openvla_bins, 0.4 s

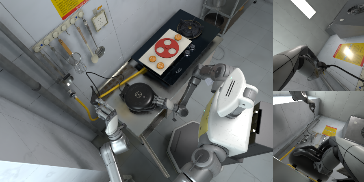R 139 89 1415, -90 -16 40, -29 -46 -84, 22, tips 16 32 132, 25 75 133, 6 66 132, -11 70 131. L -177 55 805, -76 -65 3, -41 52 75, 3, tips 18 -43 131, 17 -76 134, 7 -49 68, -11 -46 60. Base. Camera 1953, -11 -42 -90

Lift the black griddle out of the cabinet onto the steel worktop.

128 128 128 128 128 128 18 129 128 127 128 129 128 128 128 128 128 130 129 127 128 128 128 128 128 0 128 128 128 128 128 128 128 128 128 128 128 128 128 128 128
